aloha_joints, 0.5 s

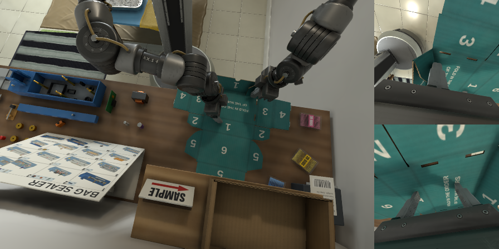R joints 78 3 -93 73 -58 -11 90, 581 67 798, 18 37 -91, -91 42 0, 84. L joints 97 27 -120 87 -56 17 36, 555 211 817, -8 -19 -98, 90 -44 1, 0. Torso joints 684. Base. Camera 781 -104 1456, -26 3 -97, 23 97 -3
[1.694, 0.480, -2.100, 1.527, -0.976, 0.295, 0.624, 0.00, 1.363, 0.060, -1.619, 1.278, -1.020, -0.197, 1.564, 0.76, 0.684, 0.000, 0.000, 0.000]

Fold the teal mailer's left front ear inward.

[1.693, 0.482, -2.098, 1.510, -0.981, 0.306, 0.609, 0.00, 1.358, 0.056, -1.628, 1.269, -1.018, -0.197, 1.553, 0.76, 0.683, 0.000, 0.000, 0.000]
